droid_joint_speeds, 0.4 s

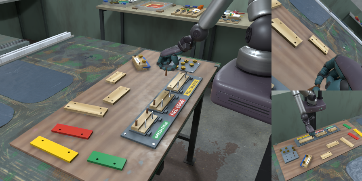R joints 58 50 32 120 -46 -14 -12, 473 -115 96, 7 1 -100, 95 30 7, 0, tips 18 36 106, 19 54 108, 7 45 63, -10 43 56, -22 42 51. Torso joints 778. Base. Camera -96 808 602, 55 -67 -50, -77 -64 1

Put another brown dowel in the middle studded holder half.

[-0.50, 0.07, -0.37, 0.26, 0.38, -0.48, -0.33, 1.00, 0.000, 0.000, 0.000, 0.000, 0.000, 0.000, 0.000, 0.000, 0.000, 0.000, 0.000, 0.000, 0.000, 0.000, 0.000, 0.000, 0.000, 0.000, 0.000]
